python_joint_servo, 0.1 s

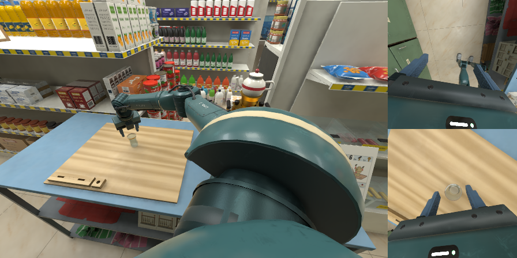R joints 77 46 -89 54 -105 62 39, 629 -450 914, 30 -15 -94, -45 -89 0, 62. L joints -35 126 35 95 118 -83 24, 452 369 1133, 0 0 -100, 0 -100 0, 110. Torso joints 449. Base. Head -63 38. Camera 69 -77 1389, 36 -70 -62, -89 -46 0
right.servo_j([1.349, 0.806, -1.558, 0.943, -1.829, 1.086, 0.685])
right.gripper.move(0.062)
left.servo_j([-0.610, 2.191, 0.613, 1.657, 2.061, -1.445, 0.419])
left.gripper.move(0.110)
torso.move(0.449)
base.move(0.000, 0.000, 0.000)
head.move(-1.098, 0.663)

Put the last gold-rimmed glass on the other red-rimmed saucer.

right.servo_j([1.349, 0.809, -1.562, 0.948, -1.837, 1.083, 0.690])
head.move(-1.096, 0.663)
